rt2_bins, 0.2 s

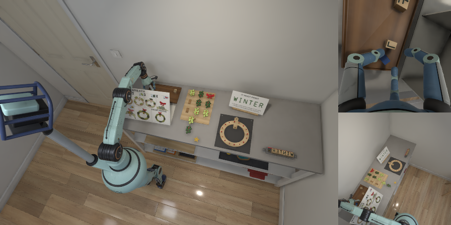R 627 -11 924, -24 -28 -93, -95 24 18, 52, tips 0 -34 146, 29 17 147, -30 17 146. Base. Camera -194 -640 2266, 41 27 -87, 27 -95 -17

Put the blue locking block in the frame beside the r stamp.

0 128 128 128 128 128 128 161 128 128 128 128 128 128 128 128 128 128 128 128
